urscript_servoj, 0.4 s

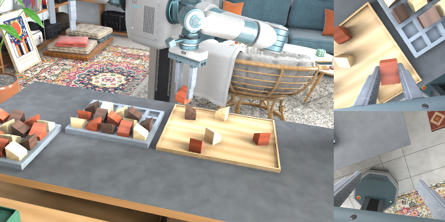R joints 107 29 -80 109 -70 102 -97, 514 -93 257, 0 0 -100, 0 -100 0, 128. L joints 83 82 -69 115 95 -103 34, 453 509 132, -1 0 -100, 1 -100 0, 39. Torso joints 621. Base. Camera 1329 1114 620, -70 -54 -47, -64 77 7
servoj([1.8727, 0.4983, -1.4005, 1.8947, -1.2138, 1.7762, -1.6851]) # right
rq_move(0) # right
servoj([1.4409, 1.4349, -1.2050, 2.0090, 1.6578, -1.7943, 0.5869]) # left
rq_move(178) # left
set_torso([0.621])
set_base([0.000, 0.000, 0.0000])

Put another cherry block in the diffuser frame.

servoj([1.8727, 0.4982, -1.4002, 1.8963, -1.2133, 1.7753, -1.6833]) # right
servoj([1.4643, 1.2191, -1.2716, 1.9324, 1.6032, -1.7680, 1.0701]) # left
rq_move(202) # left
set_base([0.000, 0.000, -0.0005])
